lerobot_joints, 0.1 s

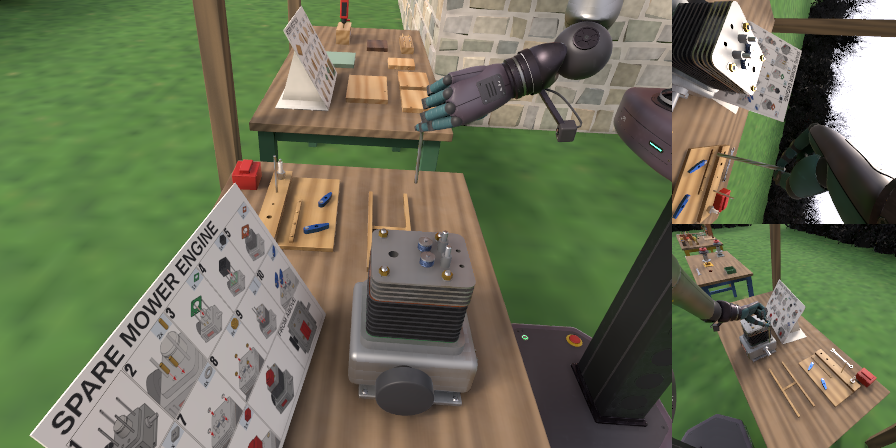R joints 26 39 56 129 37 -55 -112, 539 98 338, 63 -53 -57, 65 76 2, 0, tips 15 38 124, 16 56 125, 6 44 69, -10 41 61, -22 40 55. Torso joints 785. Base. Camera 649 786 628, 4 -81 -59, -100 -6 3
{"j1.pos": 26.0, "j2.pos": 38.6, "j3.pos": 55.7, "j4.pos": 128.8, "j5.pos": 37.2, "j6.pos": -55.2, "j7.pos": -112.2, "grip.pos": 0, "thumb_x.pos": 15.0, "thumb_y.pos": 37.7, "thumb_z.pos": 123.9, "index_x.pos": 16.1, "index_y.pos": 55.6, "index_z.pos": 125.1, "middle_x.pos": 6.3, "middle_y.pos": 43.7, "middle_z.pos": 68.5, "ring_x.pos": -9.7, "ring_y.pos": 41.0, "ring_z.pos": 61.1, "little_x.pos": -21.6, "little_y.pos": 40.3, "little_z.pos": 55.4, "t1.pos": 784.6, "forward.pos": 0.0, "left.pos": 0.0, "turn_left.pos": 0.0}

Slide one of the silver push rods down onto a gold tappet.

{"j1.pos": 21.5, "j2.pos": 37.7, "j3.pos": 59.5, "j4.pos": 132.3, "j5.pos": 36.1, "j6.pos": -55.9, "j7.pos": -112.0, "grip.pos": 0, "thumb_x.pos": 15.2, "thumb_y.pos": 40.7, "thumb_z.pos": 123.1, "index_x.pos": 16.0, "index_y.pos": 53.8, "index_z.pos": 124.3, "middle_x.pos": 6.2, "middle_y.pos": 43.7, "middle_z.pos": 68.9, "ring_x.pos": -9.7, "ring_y.pos": 41.2, "ring_z.pos": 61.1, "little_x.pos": -21.4, "little_y.pos": 40.2, "little_z.pos": 55.3, "t1.pos": 784.6, "forward.pos": 0.2, "left.pos": 0.0, "turn_left.pos": 0.0}
